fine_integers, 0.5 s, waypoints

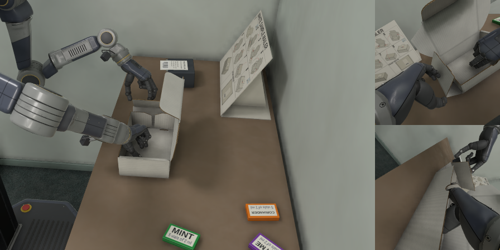R 500 3 17, 43 3 -90, 1 100 4, 48, tips 13 17 124, 21 79 124, 6 83 125, -10 41 65, -21 39 58. L 469 202 94, 3 -24 -97, -99 12 -6, 56, tips 15 -11 124, 24 -81 126, 6 -82 126, -10 -40 66, -21 -39 60. Base. Camera 667 -942 895, -2 78 -62, 100 5 4
50047,344,1732,290,26974,478,4849,1267,1716,12370,2064,7878,12372,612,8252,12496,-979,4069,6451,-2132,3949,5811,46883,20207,9439,19693,-22488,2984,5560,1524,-1093,12434,2365,-8090,12553,619,-8216,12562,-985,-4031,6639,-2146,-3906,5962,0,0,0

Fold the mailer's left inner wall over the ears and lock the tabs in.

50095,-78,193,222,27047,168,5595,1512,1171,12443,2372,8218,12511,606,8211,12501,-982,4067,6463,-2107,3952,5817,47716,19420,9732,15472,-26399,3525,5506,1531,-1103,12436,2386,-8147,12548,615,-8293,12497,-1049,-4000,6599,-2105,-3885,6028,0,1,-1
